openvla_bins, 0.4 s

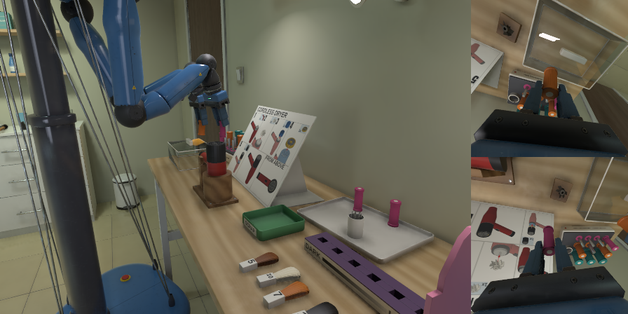R -51 -136 1142, 24 87 44, -64 -19 74, 24. L -149 -159 1320, 15 92 35, -57 -21 79, 31. Base. Camera 377, -3 -96 -26

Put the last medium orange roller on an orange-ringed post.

128 128 128 128 128 128 56 188 121 161 134 145 120 74 128 128 128
